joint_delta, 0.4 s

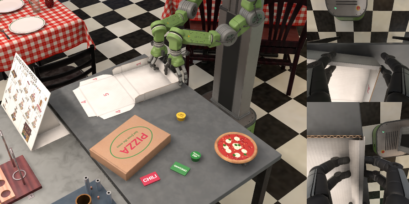R joints -19 -22 75 46 137 123 -17, 460 -63 4, 0 0 -100, -99 11 0, 24, tips 18 -24 131, 18 16 131, -18 19 131, -18 -24 131. L joints -13 -15 64 60 54 -141 -24, 478 110 40, 0 2 -100, 3 100 2, 109, tips 18 64 147, 18 -61 147, -18 -66 147, -18 64 146. Torso joints 684. Base. Camera 1530 1422 1241, -44 -64 -63, -81 58 -3

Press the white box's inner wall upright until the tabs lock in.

R500500499499500500500498t500503500i500498499m500495499r500502500 L487470589473559430543501t500500500i500498499m500501500r500500500 B500500500
